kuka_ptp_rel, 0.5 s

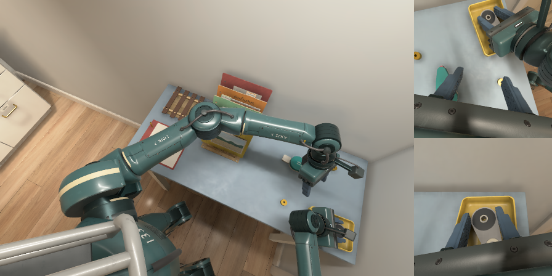R joints 76 22 -87 81 -158 90 94, 650 -171 829, 69 -45 -57, -54 -84 1, 44. L joints 98 10 -90 50 -69 76 -38, 610 -8 926, 7 -42 -90, -98 -21 2, 68. Torso joints 264. Base. Camera 236 19 1567, 19 37 -91, 91 -42 2

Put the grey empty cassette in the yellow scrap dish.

R: PTP_REL {A1 -0.06, A2 -0.20, A3 0.14, A4 -0.33, A5 -0.01, A6 0.24, A7 0.09}
R: GRIP(57.4)
